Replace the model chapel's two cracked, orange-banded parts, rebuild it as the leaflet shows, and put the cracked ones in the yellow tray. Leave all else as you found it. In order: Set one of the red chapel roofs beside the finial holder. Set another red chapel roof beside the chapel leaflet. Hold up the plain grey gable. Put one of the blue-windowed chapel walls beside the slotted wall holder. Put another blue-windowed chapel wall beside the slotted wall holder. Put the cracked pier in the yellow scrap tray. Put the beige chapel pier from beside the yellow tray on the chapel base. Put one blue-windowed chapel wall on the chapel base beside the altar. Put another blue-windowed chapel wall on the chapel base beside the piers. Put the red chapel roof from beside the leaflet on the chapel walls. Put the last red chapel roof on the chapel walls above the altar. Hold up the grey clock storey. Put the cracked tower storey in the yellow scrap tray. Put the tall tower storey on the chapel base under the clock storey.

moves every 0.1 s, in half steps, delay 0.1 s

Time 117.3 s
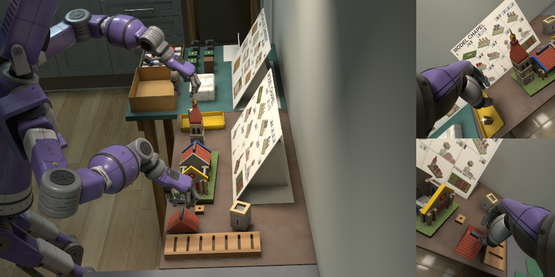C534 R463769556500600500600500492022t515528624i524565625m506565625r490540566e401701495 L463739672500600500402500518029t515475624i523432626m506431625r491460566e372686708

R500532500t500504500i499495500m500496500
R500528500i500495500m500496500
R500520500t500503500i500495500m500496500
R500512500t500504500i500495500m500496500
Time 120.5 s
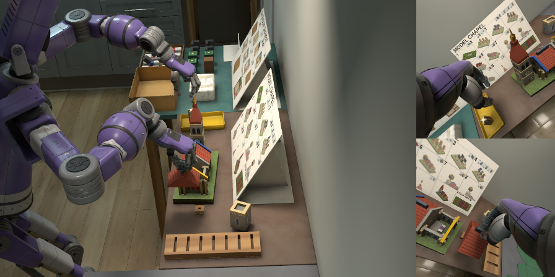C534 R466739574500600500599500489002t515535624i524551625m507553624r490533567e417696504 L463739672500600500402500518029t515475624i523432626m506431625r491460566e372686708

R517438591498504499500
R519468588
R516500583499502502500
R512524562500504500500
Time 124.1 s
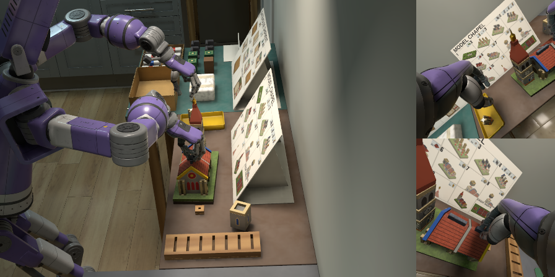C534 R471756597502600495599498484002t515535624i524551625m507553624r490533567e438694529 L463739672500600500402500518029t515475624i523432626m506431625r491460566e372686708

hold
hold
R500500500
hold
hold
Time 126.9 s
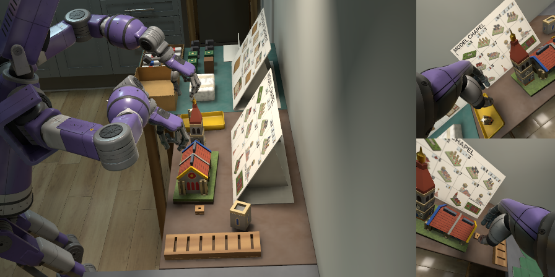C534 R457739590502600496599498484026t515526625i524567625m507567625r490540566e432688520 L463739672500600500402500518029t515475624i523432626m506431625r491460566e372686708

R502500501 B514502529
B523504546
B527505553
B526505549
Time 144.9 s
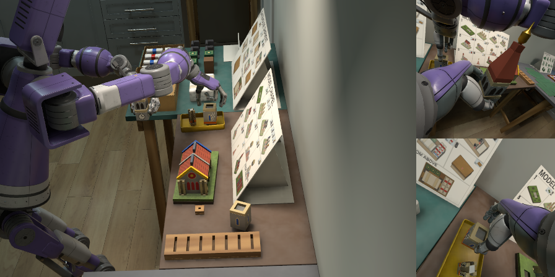C534 R484765699500600497600500492069t515504625i524588626m507588626r490539566e446701628 L423757672494557418400500508038t514482624i524429625m506428625r491466567e329724729

R510464447500506500500
R512468428500506500500r500501500
R516476411499506502500
R517478398499506502500
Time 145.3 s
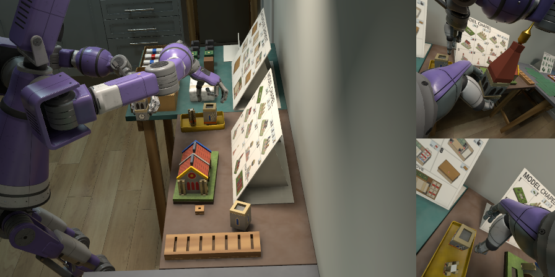C534 R485758690500600498599500488068t515505625i524588626m507588626r490540566e452697620 L423757672494557418400500508038t514482624i524429625m506428625r491466567e329724729

R518484390499508502500
R518486390500508500500
R519488386500508500500
R519490386499506502500
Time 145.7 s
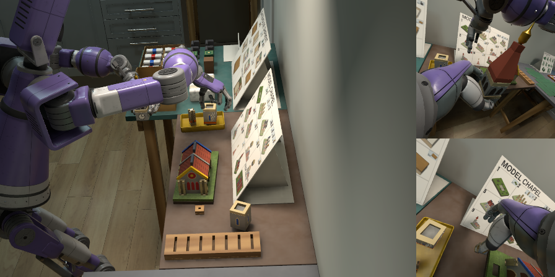C534 R489754666500600498599500483068t515505625i524588626m507588626r490540566e461693593 L423757672494557418400500508038t514482624i524429625m506428625r491466567e329724729

R518492388499506502500
R519494386498506499500
R518494388498506499500e492492399
R518496390499506502500
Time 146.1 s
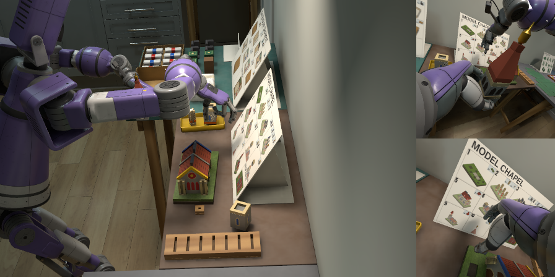C534 R493753642500600498598499479068t515505625i524588626m507588626r490540566e461691571 L423757672494557418400500508038t514482624i524429625m506428625r491466567e329724729

R517496392499506502500
R518498390500508500500
R518498388500508500500
R518500388500506500500
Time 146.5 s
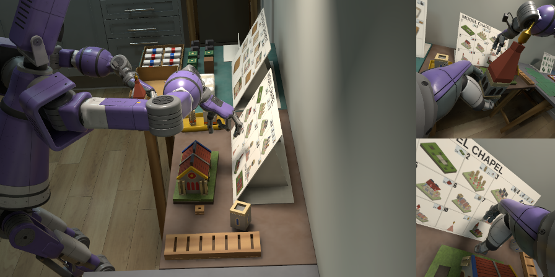C534 R496752623500600499597500475068t515505625i524588626m507588626r490540566e458692556 L423757672494557418400500508038t514482624i524429625m506428625r491466567e329724729

R518500388500506500500
R518502388500506500500
R519502386500506500500
R516504390500506500500
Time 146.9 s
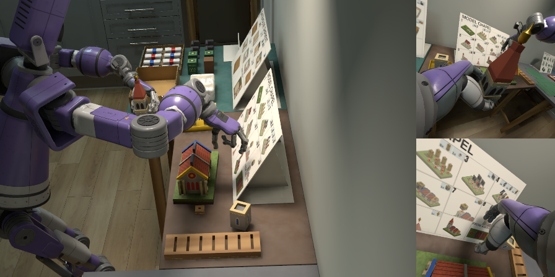C534 R501752597500600499595500470068t515505625i524588626m507588626r490540566e445696533 L423757672494557418400500508038t514482624i524429625m506428625r491466567e329724729

R518506390500508500500
R518510390500508500500
R516512394500508500500
R515516400501506498500e449516461
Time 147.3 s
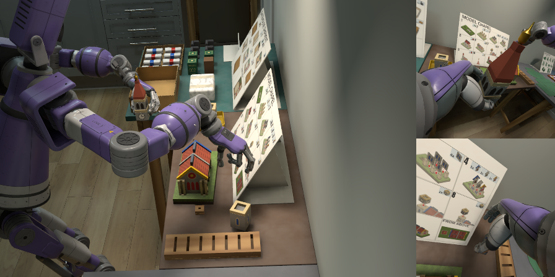C534 R504754574499600500594501466068t515505625i524588626m507588626r490540566e434699521 L423757672494557418400500508038t514482624i524429625m506428625r491466567e329724729

R515520412501506498500e458516472
R513526426500506500500e469514480
R507532452500506500500e482506490
R503540471e493502496
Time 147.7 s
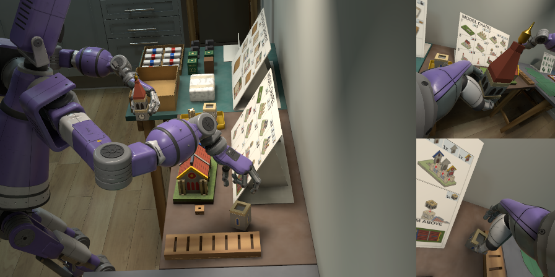C534 R507758557500600500592500462068t515505625i524588626m507588626r490540566e427701517 L423757672494557418400500508038t514482624i524429625m506428625r491466567e329724729

R502538488e498500499
R501530496e503502503
R500518500
R500506500
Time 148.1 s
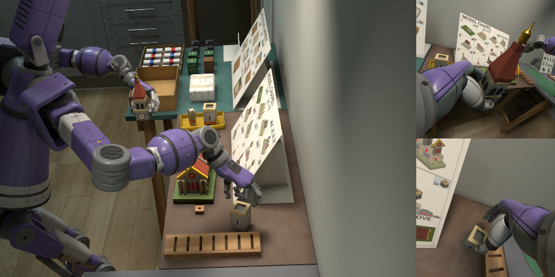C534 R507765555500600500592500461068t515505625i524588626m507588626r490540566e427702517 L423757672494557418400500508038t514482624i524429625m506428625r491466567e329724729

hold
R500498500500502500500
R500500500
hold
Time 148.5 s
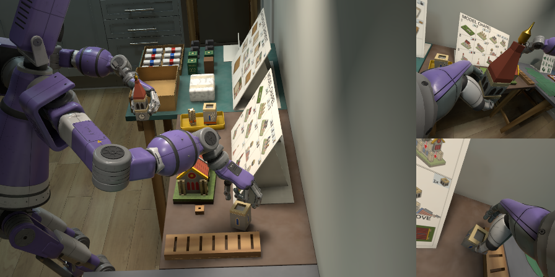C534 R507765555500600500592500460068t515505625i524588626m507588626r490540566e427702517 L423757672494557418400500508038t514482624i524429625m506428625r491466567e329724729

R500502500i500498500m500497500
R499514497501502498500t500503500i500496500m500495500
R495528496501504498500i500496500m500495500
R495538496500504500500i500496500m500495500
R498538499t500503500i500496500m500495500
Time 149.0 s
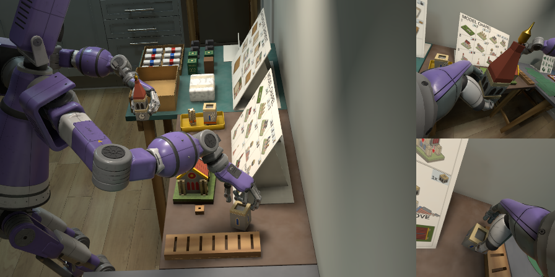C534 R507768554500600500591500458063t515507625i524585626m507584626r490540566e428702517 L423757672494557418400500508038t514482624i524429625m506428625r491466567e329724729

R500534500i500496500m500495500
R500524500t500503500i500495500m500494500
R498514499t500503500i500495500m500494500
R500506500t500503500i500495500m500494500
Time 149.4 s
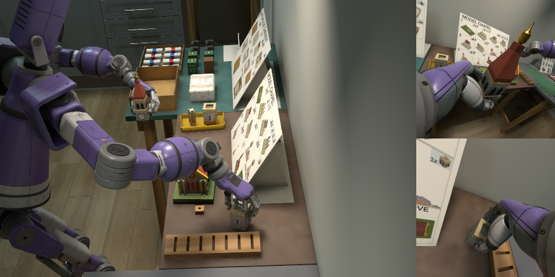C534 R507775554500600500591500458054t515509625i524580626m506577626r490540566e430701518 L423757672494557418400500508038t514482624i524429625m506428625r491466567e329724729

R500502500t500503500i500494500m500494500
Rt500504500i500494500m500499500
Rt500499500i500494500
Rt500501499i500499499m500498499
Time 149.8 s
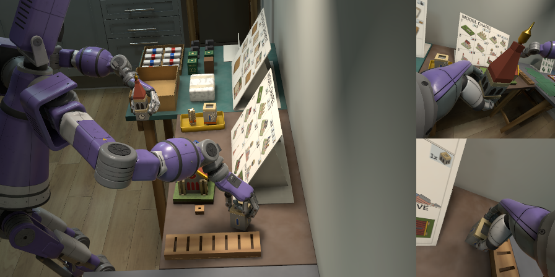C534 R507776554500600500591500458046t515512625i524573626m506573626r490540566e430701518 L423757672494557418400500508038t514482624i524429625m506428625r491466567e329724729

Rt501512499i499495499m500492498r500500499
Rt502524496i499490497m499488496r500500497
Rt502528494i499487497m499487495r500495498
hold
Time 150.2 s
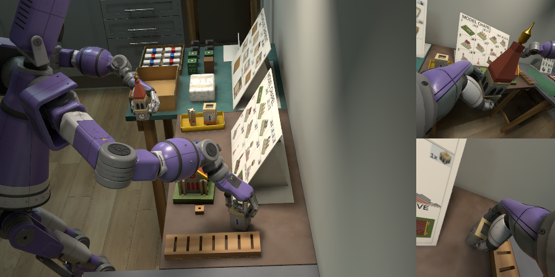C534 R507776554500600500591500458043t515513624i524572625m506571625r490540565e430701518 L423757672494557418400500508038t514482624i524429625m506428625r491466567e329724729

Rt501526495m500487496
Rr500498502
Rr500498502
Rr500498503
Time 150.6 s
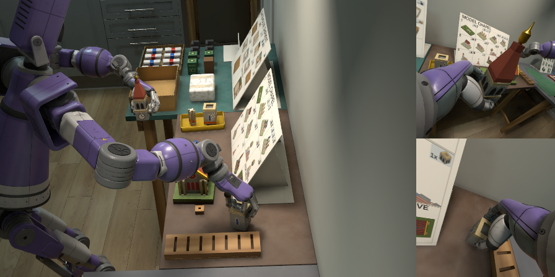C534 R507776554500600500591500458042t515514624i524571625m507571625r491535564e430701518 L423757672494557418400500508038t514482624i524429625m506428625r491466567e329724729

hold
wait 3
R500486500
R499470502
R496452507500498500500
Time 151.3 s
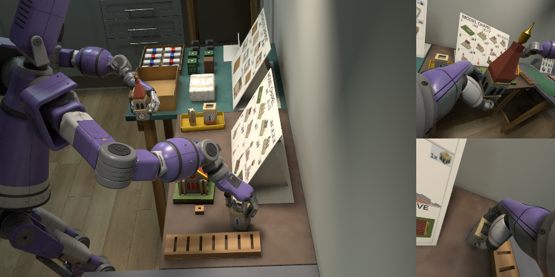C534 R507774554500600500591500458042t515514624i524571625m507571625r491533567e429701518 L423757672494557418400500508038t514482624i524429625m506428625r491466567e329724729

R493440515500496500500
R491428522500494500500
R490416531500494500500e492504498
R486406538500494500500e500504500
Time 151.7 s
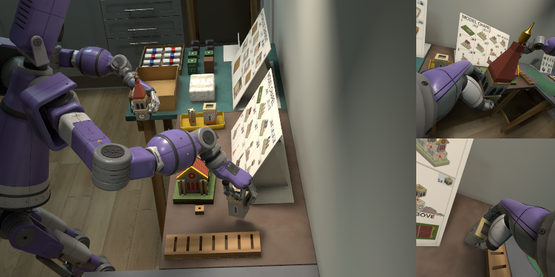C534 R505762558500600500592500461042t515514624i524571625m507571625r491533567e427701516 L423757672494557418400500508038t514482624i524429625m506428625r491466567e329724729

R482400543500492500500e509500505
R481398548499492502500
R479402552499494502500
R478400558500494500500
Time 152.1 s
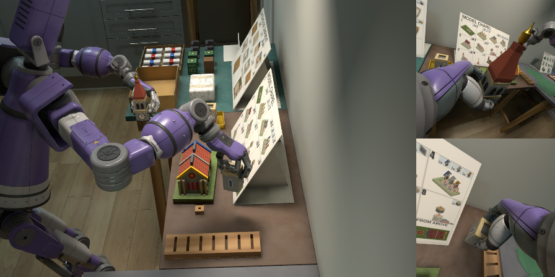C534 R502741566500600500594500465042t515514624i524571625m507571625r491533567e430700518 L423757672494557418400500508038t514482624i524429625m506428625r491466567e329724729

R477406560500492500500
R475408566499492502500
R473412571499492502500
R469418578499494502500
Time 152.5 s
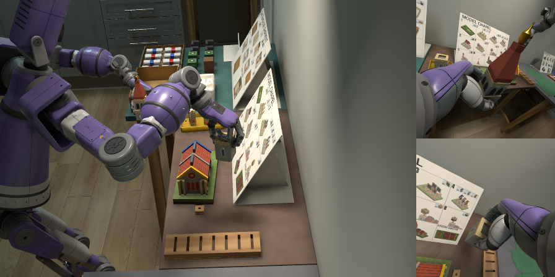C534 R497722579500600500595500470042t515514624i524571625m507571625r491533567e438695525 L423757672494557418400500508038t514482624i524429625m506428625r491466567e329724729

R467428584500494500500
R465442592500492500500e545456562
R464458596499492502500e543454564
R460480601499492502500e541460569
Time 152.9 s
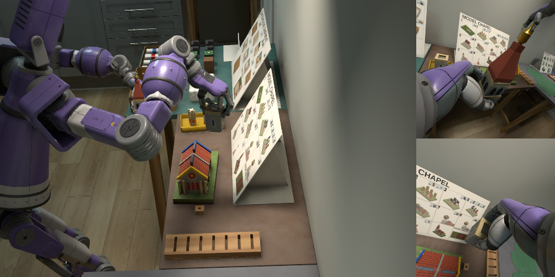C534 R491710594500600500597500474042t515514624i524571625m507571625r491533567e445690534 L423757672494557418400500508038t514482624i524429625m506428625r491466567e329724729

R459508604499492502500e537470568
R461536597500492500500
R466554588502492501500
R470574575502492501500
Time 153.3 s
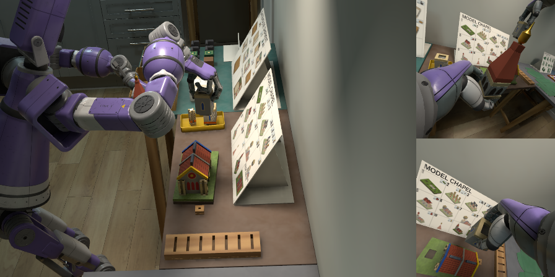C534 R482712617500600499598500480042t515514624i524571625m507571625r491533567e454683551 L423757672494557418400500508038t514482624i524429625m506428625r491466567e329724729

R475586567502492501500
R478594556500492500500
R481600548499494502500
R482604538502494501500
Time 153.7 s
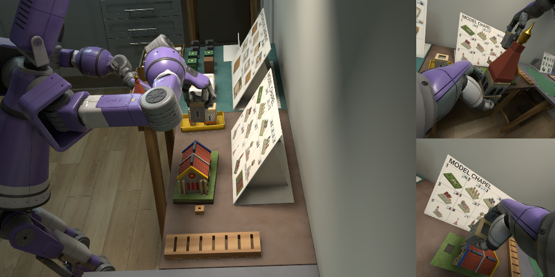C534 R477727629500600499599500485042t515514624i524571625m507571625r491533567e457686558 L423757672494557418400500508038t514482624i524429625m506428625r491466567e329724729

R486604531502492501500e510534528
R491598522500492500500e507530523
R493588515500494500500e505530516
R496576507502496501500e502530507
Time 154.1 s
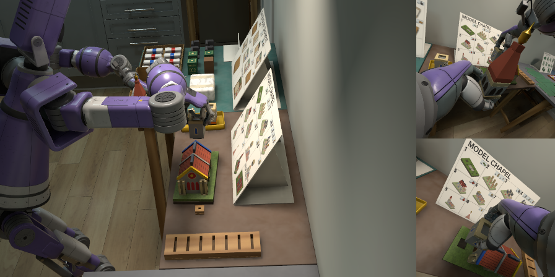C534 R474751636499600499600501490042t515514624i524571625m507571625r491533567e460694565 L423757672494557418400500508038t514482624i524429625m506428625r491466567e329724729

R497568503502496501500e501526509
R500546500
R500534500
R500514500
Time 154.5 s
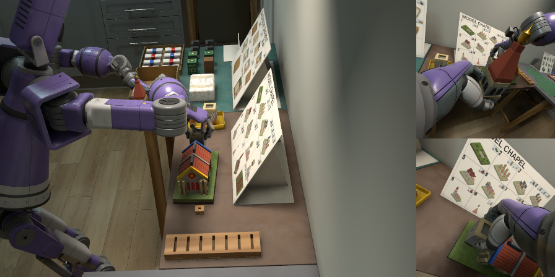C534 R474764637499600499600501492042t515514624i524571625m507571625r491533567e460699566 L423757672494557418400500508038t514482624i524429625m506428625r491466567e329724729

hold
hold
hold
R501506498
R503514499500502500500
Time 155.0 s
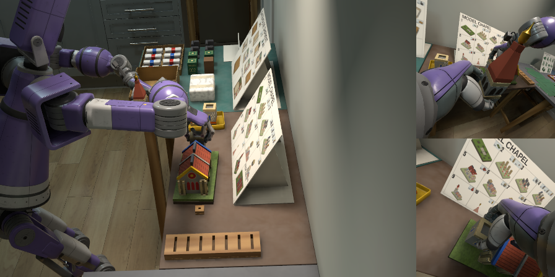C534 R474765637499600500600501492042t515514624i524571625m507571625r491533567e460699566 L423757672494557418400500508038t514482624i524429625m506428625r491466567e329724729

R503518497
R503514499
R500510500
R497508501
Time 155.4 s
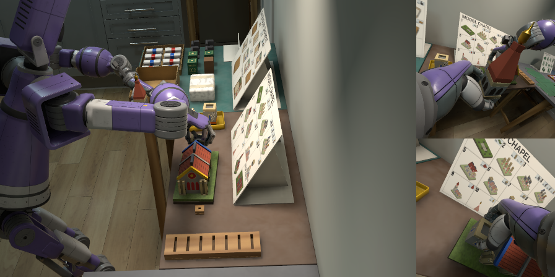C534 R474769637499600500600501491042t515514624i524571625m507571625r491533567e460701567 L423757672494557418400500508038t514482624i524429625m506428625r491466567e329724729

R498508499
R500508500
R500508500
R500508500
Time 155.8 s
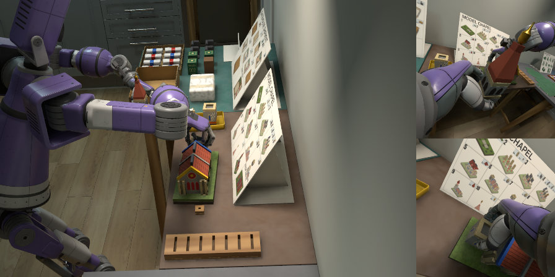C534 R474770637499600500600501491042t515514624i524571625m507571625r491533567e461702567 L423757672494557418400500508038t514482624i524429625m506428625r491466567e329724729

R500508500
R500506500
hold
hold
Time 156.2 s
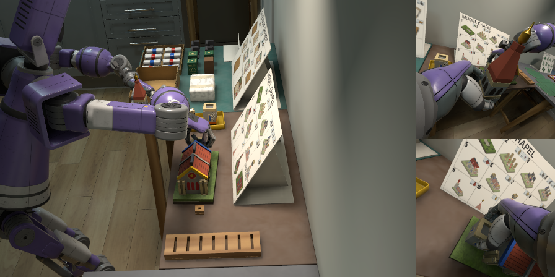C534 R474772637499600500600501492042t515514624i524571625m507571625r491533567e461702567 L423757672494557418400500508038t514482624i524429625m506428625r491466567e329724729

hold
R500502500t501513499i499494499m500493498
Rt499500500i500499500m500499500
Rt500499500i500501500m500501500
Rt500499500i500502500m500502500
R498496499t500499500i500503500m500502500 L506498495
R498490499t500498500i500503500m500503500 L511496491
R501480498t500494500i500510500m500511500r500503500 L519496487
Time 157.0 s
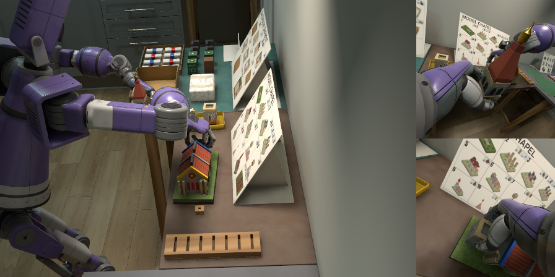C534 R474772637499600500600501492048t514511624i524574625m507574626r491533567e461702567 L423757672494557418400500508038t514482624i524429625m506428625r491466567e330724729

R501472498t501491500i500513500m500514500r500504500 L526494485
R502458501t501495500r500505499 L532492479
R500446500t500499500m499505500r500504499 L537490474
R499436489500488500500 L544490468e549490492
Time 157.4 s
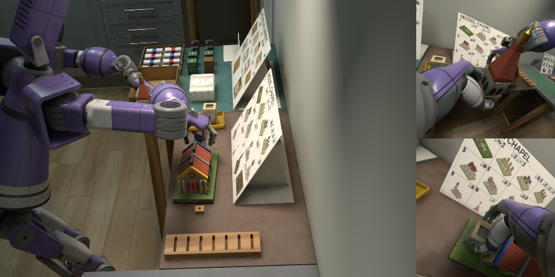C534 R474765637499600500600501492068t515504624i524587625m507588626r491538566e460699566 L429755668493557418400500508038t514482624i524429625m506428625r491466567e337724727

R500432473500476500500i499501500 L551490466502498501500
R500432448500466500500t500501500 L557488459
R498442426500464500500 L560490456
R497450411500460500500 L567488454
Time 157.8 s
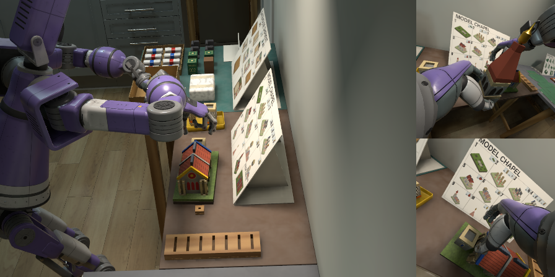C534 R474752629499600500600501509068t515505624i523588625m506588626r491540566e455695548 L440754661494557418400499507038t513482624i524429625m506428625r491466567e350723724

R496460405500462500500 L569486455499498502500
R497470411500464500500 L567488454
R496476419500468500500 L567490452e571486460
R497484436500474500500 L564492455502500501500
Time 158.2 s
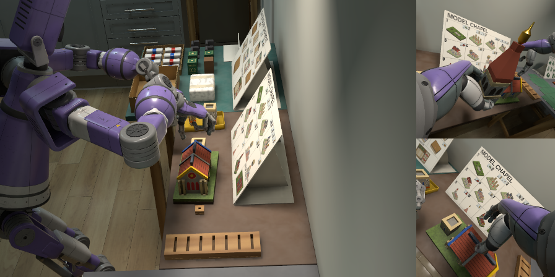C534 R473744611500600500594500535068t515505624i523588625m506588626r491540566e438697525 L454751651493557418400498507038t514482624i524429625m506428625r491466567e365722717

R499486449500478500500 L564492457
R499494468500484500500 L556496463
R501496484500488500500 L551496466
R500498494 L543500471
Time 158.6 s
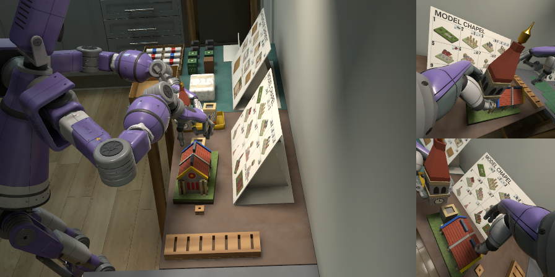C534 R473742602500600500588500548068t515505624i523588625m506588626r491540566e428699517 L466750642493557418400498508038t514482624i524429625m506428625r491466567e376721707

L537506474502498501500
L526514483
L516520490
L506524495
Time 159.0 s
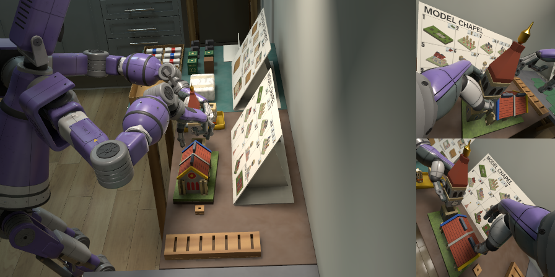C534 R473741601500600500587500549068t515505624i523588625m506588626r491540566e428699517 L473752638493558419400497507038t514482624i524429625m506428625r491466567e381721701

L503520499
L500512500
hold
hold
